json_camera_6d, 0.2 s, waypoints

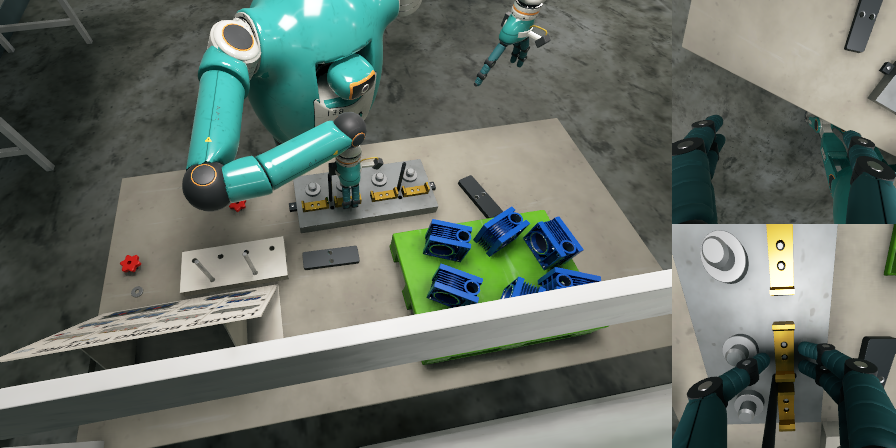R 30 -77 917, 1 50 86, 18 85 -50, 30, tips 0 -24 145, 12 23 146, -12 23 147. L 438 -415 928, 2 50 87, -83 49 -27, 126, tips 0 75 145, 12 -74 147, -12 -74 147. Base. Camera 822, -1 -50 -87
{"right": {"position": [0.030, -0.077, 0.917], "rotation": [0.983, -0.167, 0.081, 0.185, 0.849, -0.496], "gripper": 0.030, "thumb": [0.000, -0.024, 0.145], "index": [0.012, 0.023, 0.146], "middle": [-0.012, 0.023, 0.147]}, "left": {"position": [0.438, -0.415, 0.928], "rotation": [0.562, 0.713, -0.419, -0.827, 0.495, -0.267], "gripper": 0.126, "thumb": [0.000, 0.075, 0.145], "index": [0.012, -0.074, 0.147], "middle": [-0.012, -0.074, 0.147]}, "base": [0.000, 0.000, 0.000]}

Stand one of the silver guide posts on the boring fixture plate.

{"right": {"position": [0.030, -0.087, 0.901], "rotation": [0.983, -0.166, 0.081, 0.184, 0.849, -0.495], "gripper": 0.031, "thumb": [0.000, -0.025, 0.146], "index": [0.012, 0.024, 0.147], "middle": [-0.012, 0.023, 0.146]}, "left": {"position": [0.438, -0.415, 0.928], "rotation": [0.562, 0.713, -0.420, -0.827, 0.495, -0.267], "gripper": 0.126, "thumb": [0.000, 0.075, 0.145], "index": [0.012, -0.074, 0.147], "middle": [-0.012, -0.074, 0.147]}, "base": [0.000, 0.000, 0.000]}
